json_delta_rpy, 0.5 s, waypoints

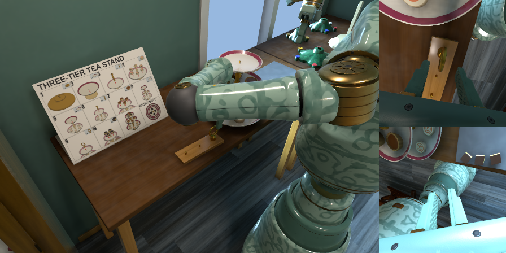R 328 -287 294, -8 41 -91, 15 -89 -42, 18. L 416 128 105, -1 1 -100, -97 22 1, 42. Base. Camera 4 751 752, 48 -57 -67, -76 -65 0

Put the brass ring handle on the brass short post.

{"right": {"position": {"x": 0.2, "y": -0.3, "z": -0.2}}, "left": {"position": {"x": 0.5, "y": -2.5, "z": -72.6}, "rotation": {"roll": 0.0, "pitch": 0.0, "yaw": -0.5}}}
